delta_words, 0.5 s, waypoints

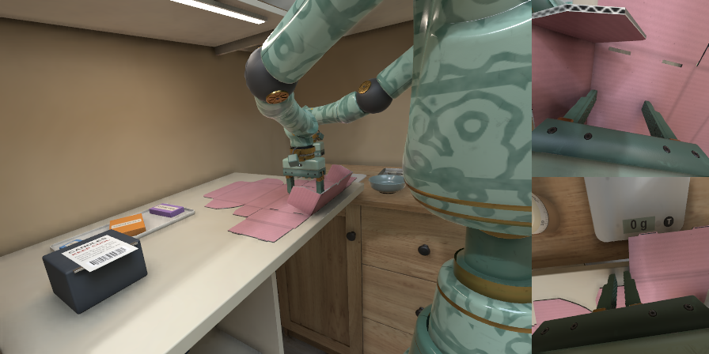R 139 266 1012, 1 100 -1, 87 -2 -49, 13. L 88 270 756, 0 100 0, -80 0 60, 79. Base. Camera 1145, -2 25 97, 100 10 0

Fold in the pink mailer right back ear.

R left 8 down 4 away 2 ccw 1 L left 15 up 5 away 15 tipaway 0 open 1 B500500500
